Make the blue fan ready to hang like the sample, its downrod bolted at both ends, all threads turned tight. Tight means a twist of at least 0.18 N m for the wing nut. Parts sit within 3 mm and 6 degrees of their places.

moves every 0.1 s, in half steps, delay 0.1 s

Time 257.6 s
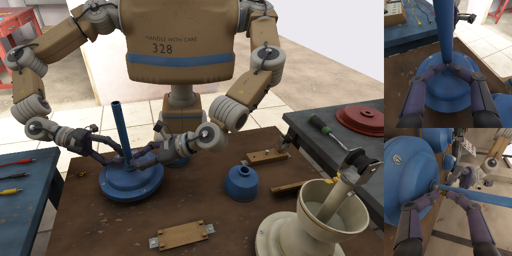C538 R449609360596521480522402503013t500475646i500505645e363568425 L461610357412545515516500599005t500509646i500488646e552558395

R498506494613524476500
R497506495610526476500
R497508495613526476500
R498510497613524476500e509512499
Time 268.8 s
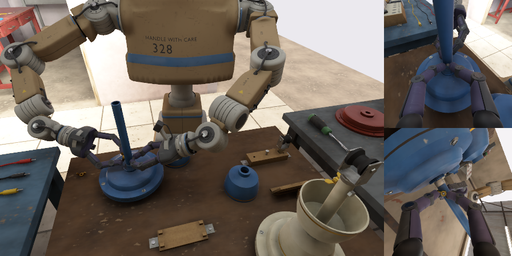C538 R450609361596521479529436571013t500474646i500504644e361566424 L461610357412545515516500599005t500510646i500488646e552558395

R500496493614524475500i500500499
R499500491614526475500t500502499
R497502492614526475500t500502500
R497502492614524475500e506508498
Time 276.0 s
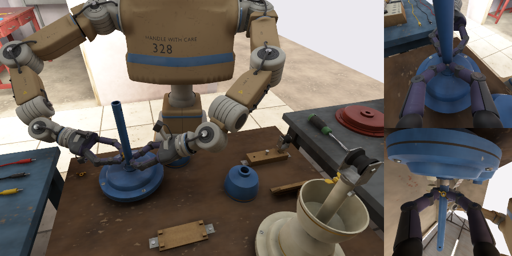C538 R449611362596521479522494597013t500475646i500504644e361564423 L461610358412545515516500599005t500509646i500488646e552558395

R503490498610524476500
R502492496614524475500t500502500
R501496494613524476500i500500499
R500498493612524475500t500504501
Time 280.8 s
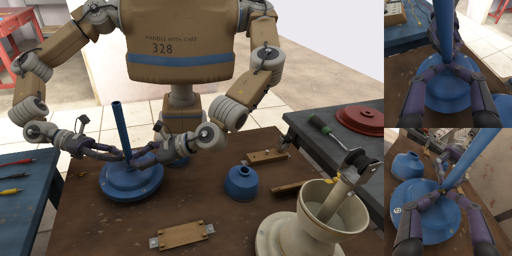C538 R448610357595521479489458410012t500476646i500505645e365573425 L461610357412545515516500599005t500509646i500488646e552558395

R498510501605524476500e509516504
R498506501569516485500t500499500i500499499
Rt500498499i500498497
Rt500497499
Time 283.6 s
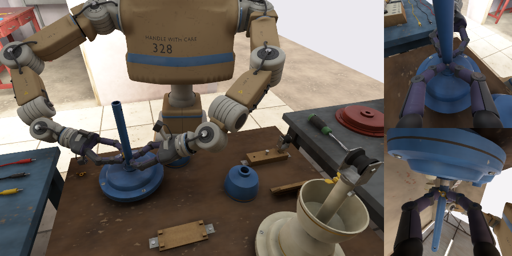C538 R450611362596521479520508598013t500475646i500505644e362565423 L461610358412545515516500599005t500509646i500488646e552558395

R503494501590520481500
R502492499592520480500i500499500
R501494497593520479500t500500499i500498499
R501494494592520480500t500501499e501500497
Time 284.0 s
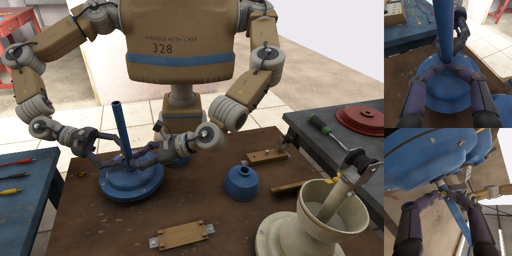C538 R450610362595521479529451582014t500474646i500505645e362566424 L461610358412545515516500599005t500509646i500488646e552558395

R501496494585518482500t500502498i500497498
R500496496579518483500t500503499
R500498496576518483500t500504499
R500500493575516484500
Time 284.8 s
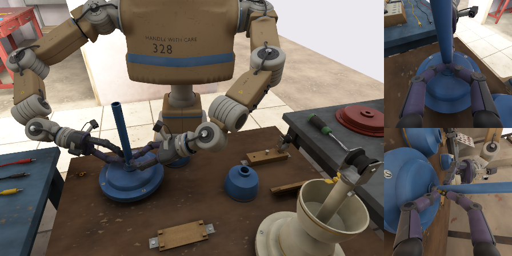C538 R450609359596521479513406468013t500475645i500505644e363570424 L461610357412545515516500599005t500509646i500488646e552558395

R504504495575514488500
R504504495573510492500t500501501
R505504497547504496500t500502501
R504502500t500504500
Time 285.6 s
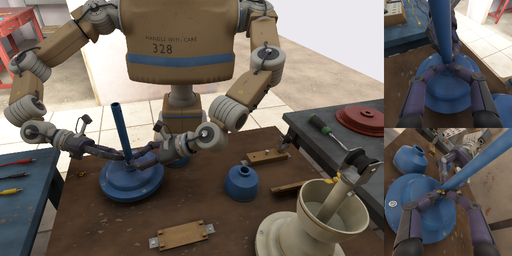C538 R450609357596524483502437422014t500475647i500505645e366571422 L461610357412545515516500599005t500509645i500488646e552558395

Rt500512498i500493494
Ri500492493
R503500501i500489492
Ri500486491
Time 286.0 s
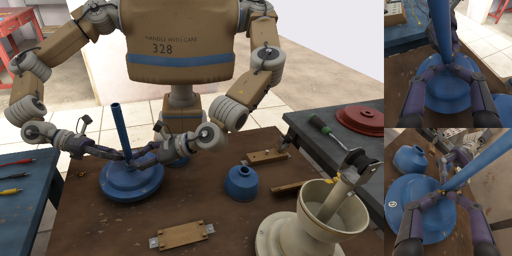C538 R450610357596524483502437422010t500478647i500504643e366571422 L461610357412545515516500599005t500509645i500488646e552558395

Ri500484491
hold
hold
hold
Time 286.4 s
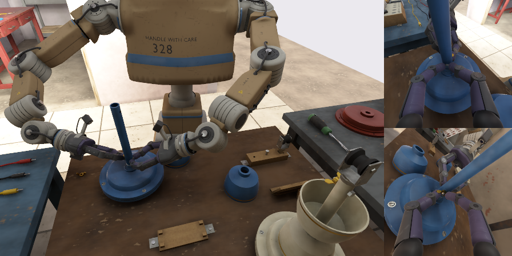C538 R450609357596524483503437423008t500477648i500502641e366571421 L461610357412545515516500599005t500509645i500487646e552558395

hold
R503502501511502498500i500499501
R504502500519504497500i500498502
R503502498519502497500
R503502498518502498500i500494500
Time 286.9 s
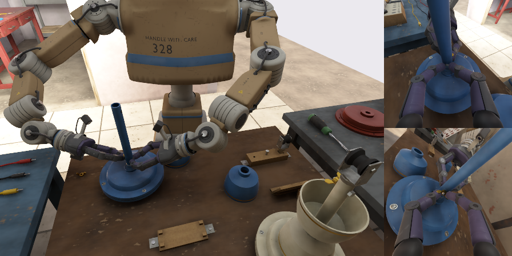C538 R450610357596524484501443418009t500478647i500503643e367572421 L461610357412545515516500599005t500509645i500487646e552558395

R504502500521502496500i500492498
R504504500526502496500i500491496
R504504500528502496500
R504504500531502497500
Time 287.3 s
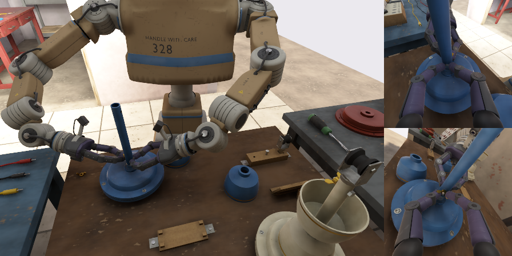C538 R450610357596524487498457410009t500477648i500502644e368572420 L461610357412545515516500599005t500509645i500487646e552558395

R504504500534502498500
R503504501531502497500t500508498i500494498
R503504501522502498500
hold
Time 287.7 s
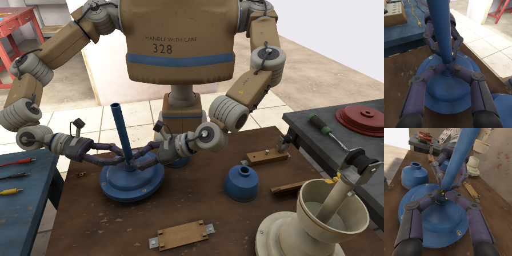C538 R450610357597524490496476403009t500476648i500502643e370572417 L461610357412545515516500599005t500509645i500487646e552558395

R504502502
hold
R504502502504500500500
R503504501518502498500
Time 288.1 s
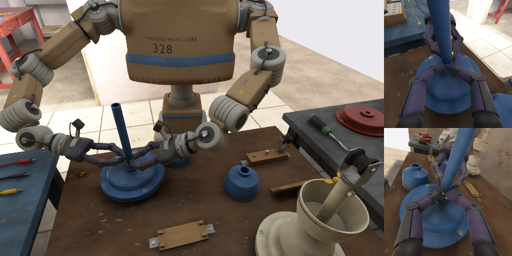C538 R450610357597524491496478403009t500476648i500502644e370572417 L461610357412545515516500599005t500509645i500487646e553558395

R503504501531506497500e506496491
R503504501537508495500
R503504501536508496500
R503504501522504498500
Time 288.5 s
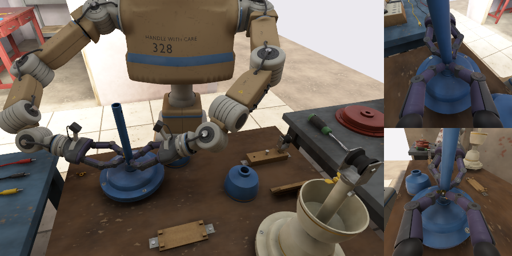C538 R450611356597524492492500400009t500476648i500502644e371572416 L461610357412545515516500599005t500509645i500487646e552558395

hold
hold
R504502502513504499500
R504504502525508498500
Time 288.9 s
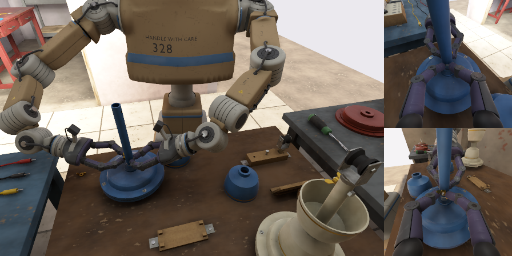C538 R450611356597524492490507401009t500476648i500502644e372572415 L461610357412545515516500599005t500509645i500487646e552558395

R503504501519506497500
R503502501
hold
R503502501503500501500
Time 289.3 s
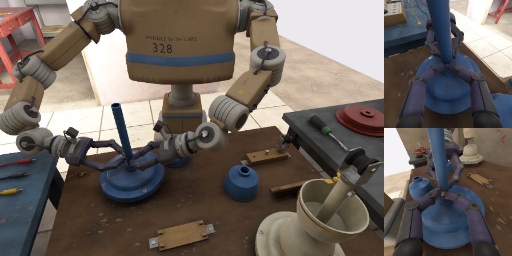C538 R450611357597523491487517402009t500476648i500502644e372573416 L461610357412545515516500599005t500509645i500487646e552558395

hold
hold
R503502501512504500500
R503502501522506498500
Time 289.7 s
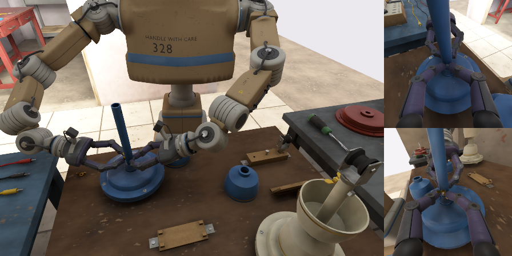C538 R450612357597523492487519403009t500476648i500502644e372573416 L461610357412545515516500599005t500509645i500487646e552558395

hold
R503502501506502498500
hold
R503502501503500501500 Lt500491496i500519491
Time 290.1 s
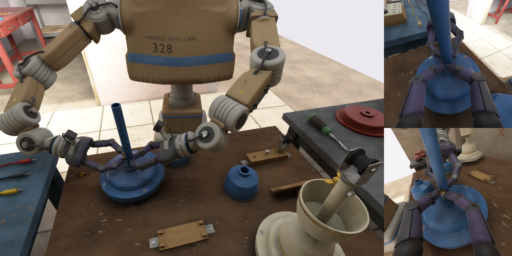C538 R450612357597523491485527405010t500476648i500502644e373574416 L461610357412545515516500599005t500509645i500487646e552558395

hold
hold
R503502501511504498500
R501502502519506497500
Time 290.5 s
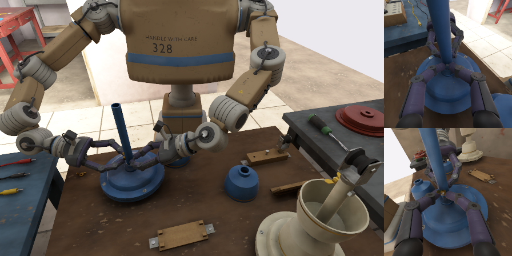C538 R450612357597523492485528405010t500476648i500502644e373574416 L461610357412545515516500599005t500509645i500487646e552558395

hold
R503502501507502500500
hold
hold
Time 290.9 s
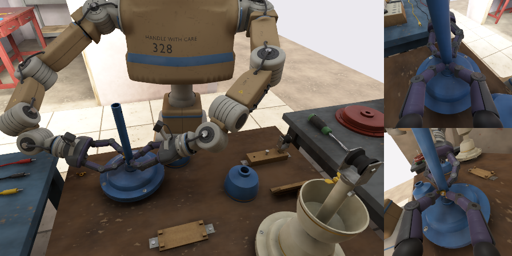C538 R450612357597522491483535408010t500476648i500503644e373574416 L461610357412545515516500599005t500509645i500487646e552558395

R504500502494500502500t500506499i500495498 Lt500493498i500514494
R505500504488500503500t500502499i500498499 L503500501t500498499i500505498
R503500505484500505500t500499500i500501500 L516492499t500501500i500499500
R504500507483500503500t500496500i500503500 L531486497t500503500i500497500
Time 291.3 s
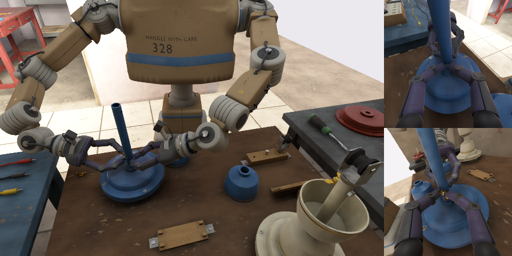C538 R450612357597523490483528406010t500477648i500503645e372575417 L461610357412545515517500599006t500510646i500486646e552558395

R503500508482500505500t500494500i500505500 L549480495500498500500t500505500i500495500e557480493
R495500510480500506500t500490499i500521501 L565480494500496500500t500518500i500484500
R480500510486500504500t500495498i500524501 L591484495499490498500t500529500i500473500
R466500510488498503500t500502498i500520501 L612490498499486498500t500525500i500477500
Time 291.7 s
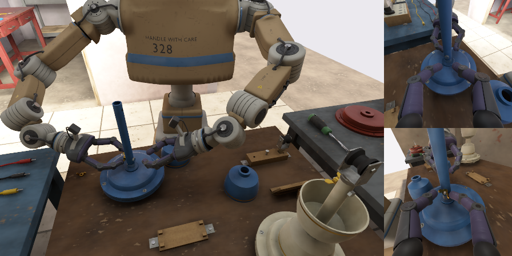C538 R449611358596525486482514403030t500469647i500515645e369575421 L473606356412546512514500599027t500521646i500478646e564554394

R461500510468490513500t500507499i500507501 L625496499501482497500t500515500
R463500509443480526500i500499501 L625502499501480497500e612488538
R465498508427470534500 L628506500501480497500t500502500
R465498508417462538500 L628504500501480497500
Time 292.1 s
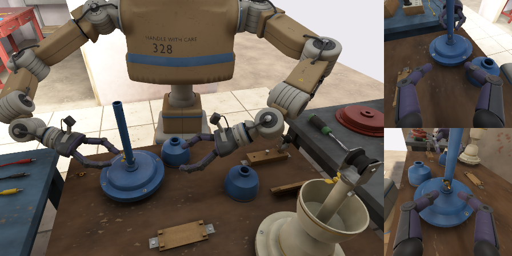C538 R441611360593534487493482402036t500474646i500526646e365570423 L500605355412548499499500600066t500541646i500459646e589553400

R467498507416456539500 L623504500501480497500
R467498504416450539500 L626506501501480497500
R472498504419446537500e493448481 L621506501500482500500
R472498504421440536500 L618504499500484500500
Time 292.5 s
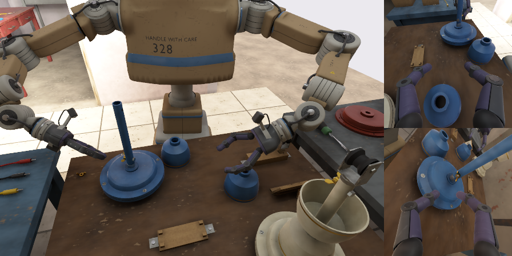C538 R434611361586550490528437428034t500475646i500525647e361560421 L524606354414550487485500599067t500542646i500459646e608552413

R470498505424436536500 L594504500500488500500
R473500505428432536500 L565504502500492500500
R473502505431428534500 L534502502
R474502504435426532500
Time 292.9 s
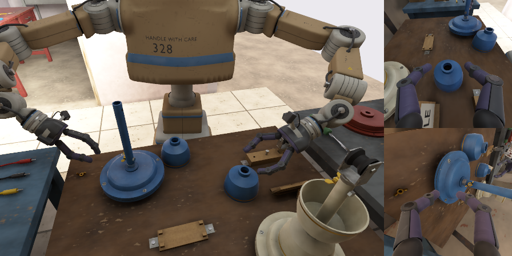C538 R427611362572569495569428502033t500475646i500525647e360551418 L545606354416549478475500597067t500542646i500459646e617550422

R473506503439422531500
R476512503444418531500 L498502501
R476516503445414530500
R479522504452414528500
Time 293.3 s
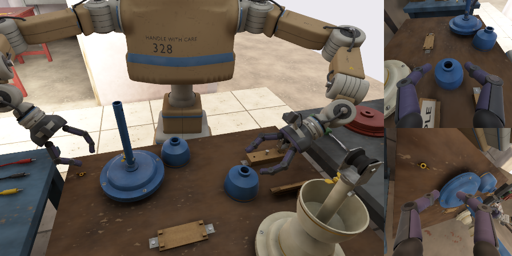C538 R421613362557582499560459568033t500475646i500525647e363544414 L546606354416549479476500597067t500542646i500459646e617550422

R482528505454410529500
R485532502461414525500
R488530503471428521500
R492524503481446514500e518484484
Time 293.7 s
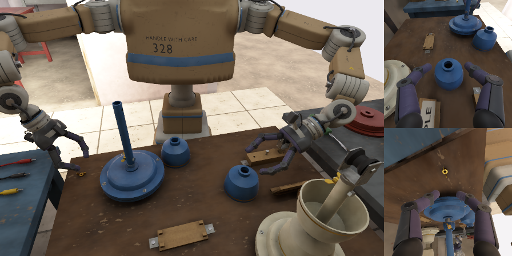C538 R416619363539592503509494599033t500475646i500525647e367541409 L546607354416549479476500597067t500542646i500459646e617550422

R495514503491470508500e511490488
Re504496495 Le500492500
hold
R501502502
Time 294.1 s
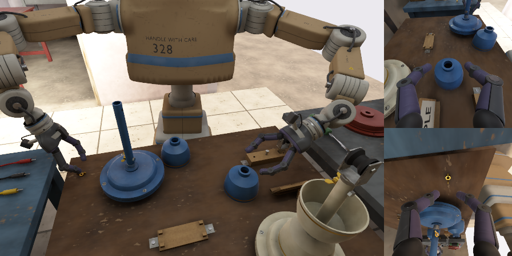C538 R415622363534594504490500600033t500475646i500525647e369540407 L546606354416549479475500597067t500542646i500459646e617550422

hold
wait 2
L498502501
hold
hold
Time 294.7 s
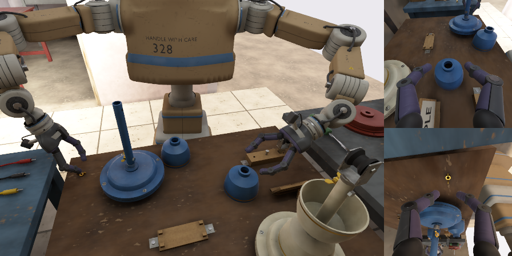C538 R415622363534594504490500600033t500475646i500525647e369540407 L546607354416549479476500597067t500542646i500459646e617550422

hold
R501516502498496501500t500505500i500495500 L490516499t500495500i500505500
R501532502498492501500 L479530497502498499500
R498540501499490498500t500505500i500495500 L476536496t500495500i500505500
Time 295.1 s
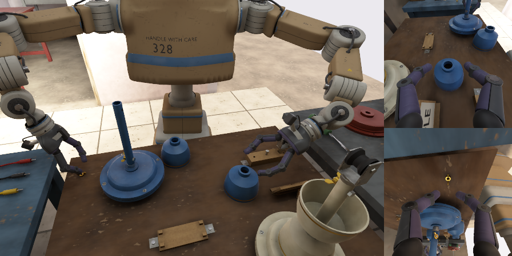C538 R416624363534594504488500599029t500477646i500523647e369540406 L544609353416550479476500597063t500540646i500460646e617550421

R498536501499492498500t500505500i500495500 L479532497t500495500i500505500
R501526502t500505500i500495500 L485524498t500495500i500505500
R501518502t500505500i500495500 L487518499t500495500i500505500
R499510503t500505500i500495500 Lt500495500i500505500
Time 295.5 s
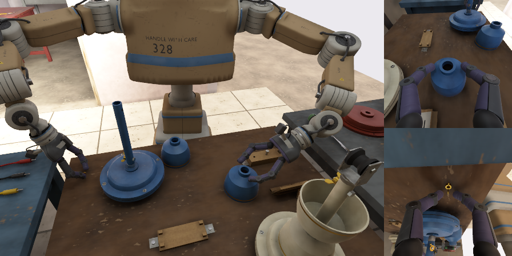C538 R415631363534594505484500599017t500483646i500517647e371544405 L540615352416550478475499597051t500534646i500466646e614554419

Rt500505500i500495500 Lt500495500i500505500
Rt500505500i500495500 Lt500495500i500505500
Rt500505500i500495500 Lt500495500i500505500
Rt500505500i500495500 Lt500495500i500505500
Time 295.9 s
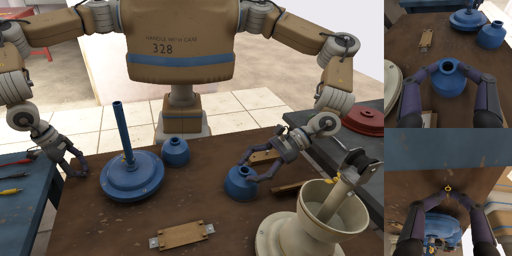C538 R415631363534594505484500599007t500489646i500512647e371544405 L539615352416550478475500597041t500528646i500471646e613555418

Rt500505500i500495500 Lt500495500i500505500
Rt500502500i500497500 Lt500495500i500504500
Rt500508496i500487494 Lt500496499i500505499
Rt500516491i500475486 Lt500488496i500519494
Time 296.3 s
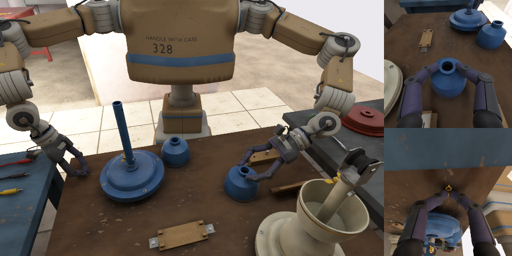C538 R415631363534594505484500599000t500493647i500509647e371544405 L539615352416550478475500597032t500523646i500475647e613555418

Rt500522486i500467478 Lt500480492i500531487
Rt500521487i500468479 Lt500478490i500534484
Rt500516491i500474485 Lt500476490i500535484
R500498500t500509496i500483492 L499498503
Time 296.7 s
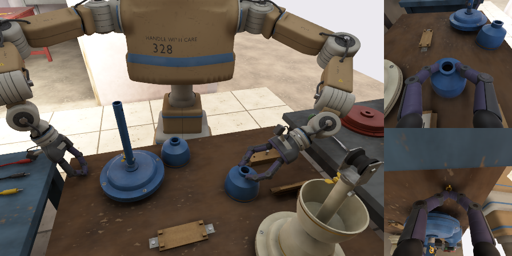C538 R415631363534594505484500599000t500495645i500507646e371544405 L539615352416550478475500597028t500521645i500477646e613555418

R500482500502508499500t500508496i500484492 L499478503500502500500
R501462502507522496500t500509496 L497452502499504498500
R502446503514548489500 L488418503499510498500
R505438504523572481500 L475392506500514500500
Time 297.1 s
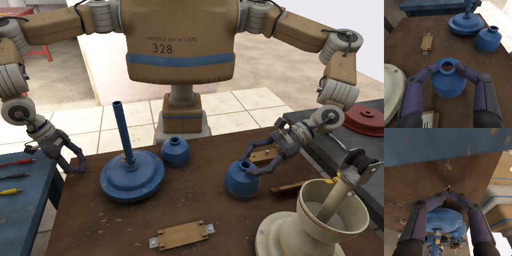C538 R416625363537593504496497600000t500494645i500507646e370543406 L539608352416551480477500597028t500521645i500477646e614552419

R504436502532586475500t500511495i500482491 L465376508502520499500e488430481
R507440503538590474500t500513493i500479489 L458372508502524499500e475424471
R507446503541588472500t500516492i500476487 L449378509502524499500
R507446503546586468500t500514493i500478488 L437382509500526500500
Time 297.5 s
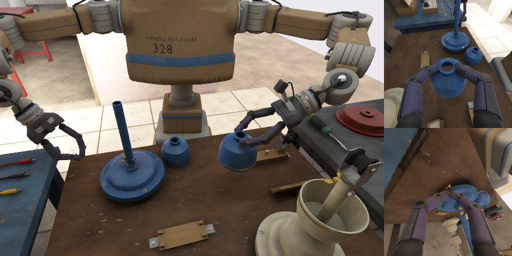C538 R417611363553585496553470579000t500494645i500507646e362542414 L531581354414551493492500600028t500521645i500477646e612539415

R508450505550582466500t500515492i500476486 L423394509500526500500
R507450503553580464500t500517491i500473484 L407406507501524502500
R507450503558578461500t500519489i500470481 L391420507501522502500
R508450502560572460500t500521488i500468479e481498533 L384434507499518503500
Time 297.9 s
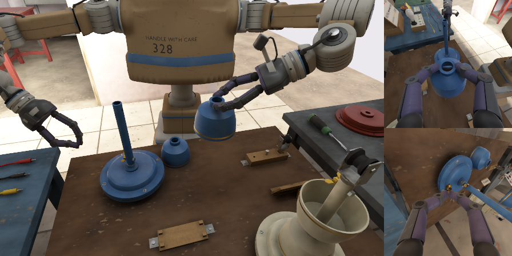C538 R419601363566574489573438528000t500494645i500507646e356543423 L516561356414551507508499600028t500521645i500477646e600526406

R508450502563568458500 L378446506498512501500
R509448504568566457500 L371454506498506501500
R508448505571562455500 L369462507e390490475
R509446504572558452500 L371466506e383490484
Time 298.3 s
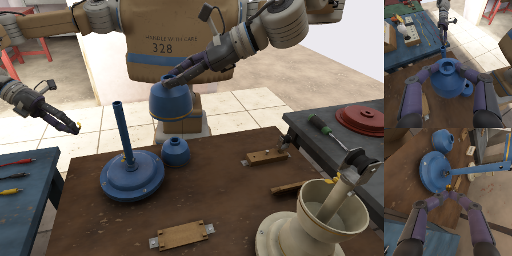C538 R421589363579558482548422460000t500495645i500507646e352544431 L489548357415551516518499598028t500521645i500477646e579519398

R509440504573552451500 L372474507e373486497
R511438502572546452500 L383484505
R511446502558534461500 L422516504
R509456504543524471500 L462546503
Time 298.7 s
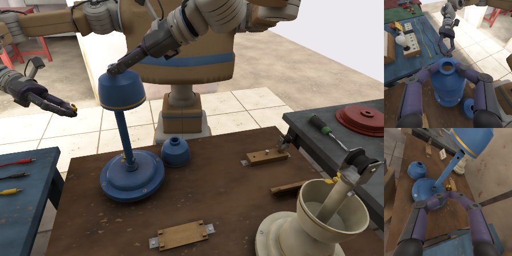C538 R423576363588541476499449414000t500495645i500507646e350544438 L462542358415551516519499598027t500521645i500477646e552517396

R507478503523512483500 L493560500
R503494501t500518490i500470482 L500562500
Rt500512494i500479489 L503560501
Rt500509496i500484492 L504552502500500500500
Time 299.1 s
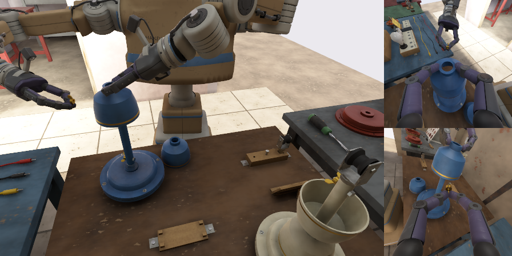C538 R424570363590533473483469406000t500494645i500507646e349543441 L456555358415550516518500598027t500521645i500477646e550524394

L502530503
hold
hold
hold
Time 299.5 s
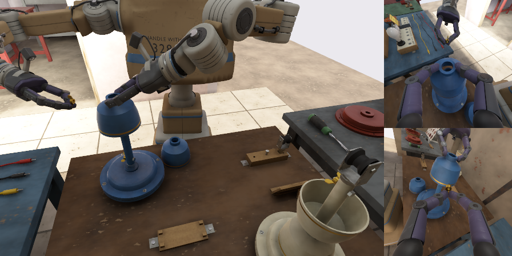C538 R424570363591533473483469406000t500494646i500507646e349543440 L456561358415550516518499598027t500521645i500477646e551529393

hold
L504500502
hold
L504500502
hold
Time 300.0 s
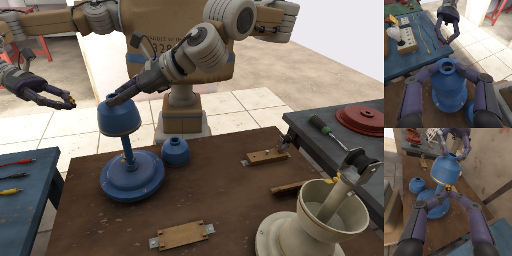C538 R424570363591533473483469406000t500494646i500507646e349543440 L457560358415550516518499598027t500521645i500477646e551528393

hold
L505504504
L509506506498502501500
L508508505
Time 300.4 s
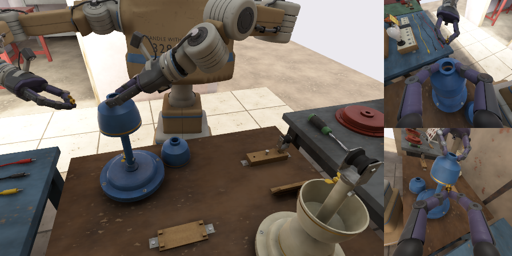C538 R424570363591533473483469406000t500494646i500507646e349543440 L457561358415550516518500598027t500521645i500477646e552529393

L504510502
L501510502
L502510503
hold
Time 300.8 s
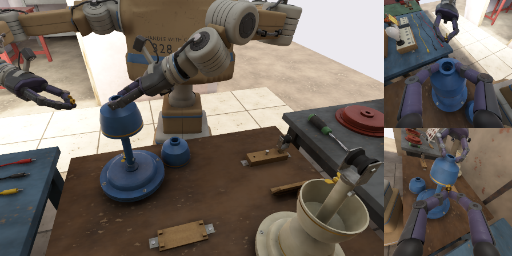C538 R424570363591533473483469406000t500494646i500507646e349543440 L458562358415550516519500598027t500521645i500477646e553530393

hold
hold
hold
L501510502
